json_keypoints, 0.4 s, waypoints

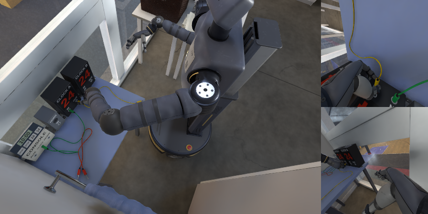R 416 -269 91, 5 81 -58, 100 -7 0, 96, tips 15 -12 123, 21 106 124, 4 106 125, -13 107 122, -28 104 102. L 658 142 45, 80 19 -57, 29 71 64, 9, tips 15 -30 124, 15 -64 125, 7 -44 66, -10 -42 60, -22 -40 54. Base. Camera 232 559 1052, -2 -42 -91, -99 -14 9
{"right": {"points": [409.8, -366.9, 160.6, 358.6, -265.4, 91.0, 474.3, -273.2, 91.0], "thumb": [15.0, -12.0, 123.1], "index": [21.1, 105.6, 124.2], "middle": [4.0, 106.3, 125.3], "ring": [-12.5, 106.7, 121.6], "little": [-28.1, 104.4, 102.2]}, "left": {"points": [561.8, 119.6, 112.9, 661.9, 152.8, 54.0, 653.7, 132.2, 35.4], "thumb": [15.5, -30.2, 123.9], "index": [15.3, -64.4, 125.4], "middle": [6.7, -43.8, 66.3], "ring": [-10.0, -41.6, 59.8], "little": [-21.8, -40.2, 54.1]}, "base": [0.0, 0.0, 0.000]}

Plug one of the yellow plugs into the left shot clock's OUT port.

{"right": {"thumb": [14.9, -12.0, 123.1]}, "left": {"points": [553.2, 122.1, 111.6, 653.2, 154.9, 52.3, 645.2, 135.1, 34.4], "thumb": [15.5, -30.3, 123.9], "index": [15.4, -64.0, 125.5], "middle": [6.7, -42.6, 72.7], "ring": [-10.0, -41.6, 63.8], "little": [-21.6, -39.6, 58.0]}}
